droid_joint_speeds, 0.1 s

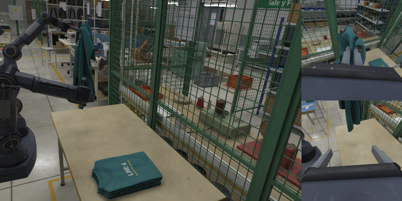R joints -21 9 -32 95 49 80 -103, 443 -136 422, 16 88 -45, 99 -17 1, 110. L joints 8 5 17 39 8 69 -27, 504 291 762, 89 -38 -27, -39 -92 0, 8. Torso joints 537. Base. Camera 230 -1379 904, 43 83 -35, 90 -43 8

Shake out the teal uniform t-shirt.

[0.00, -0.02, 0.00, 0.01, -0.01, 0.01, 0.01, 0.00, 0.00, 0.00, 0.00, 0.00, 0.00, 0.00, 0.00, 0.96, 0.000, 0.000, 0.000, 0.00]
